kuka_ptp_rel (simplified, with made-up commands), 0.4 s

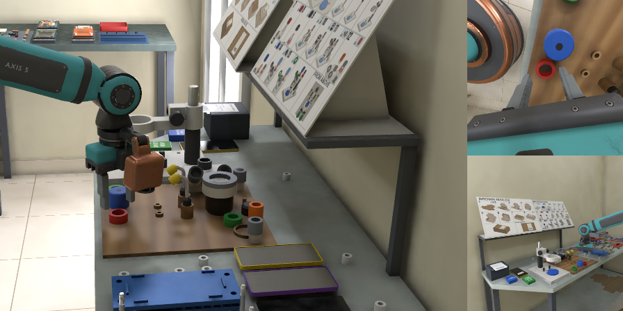R joints 0 -14 124 0 69 78, 495 -4 56, 0 0 -100, 98 19 0, 49. Camera 51 -1216 637, 47 81 -35, 87 -49 4

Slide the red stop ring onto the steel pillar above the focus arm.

PTP_REL {A1 -0.10, A2 0.85, A3 2.07, A4 -0.01, A5 -2.93, A6 0.11}
